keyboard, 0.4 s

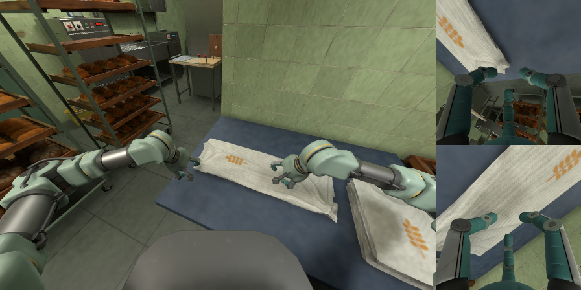R 266 486 365, -1 88 47, 0 -47 88, 45, tips 0 -30 146, 27 15 147, -27 15 147. L -127 487 401, 18 88 44, -34 47 -81, 45, tips 0 30 146, 26 -15 147, -27 -15 147. Base. Head 0 42. Camera 596, 0 67 74, 100 0 0

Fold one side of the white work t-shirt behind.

R> d1 r1 w9 k1 q1 z10 thumb 0 -8 -1 index 6 3 0 middle -6 3 0 L> d15 r1 s3 k1 z11 thumb 0 8 0 index 7 -4 0 middle -7 -5 0
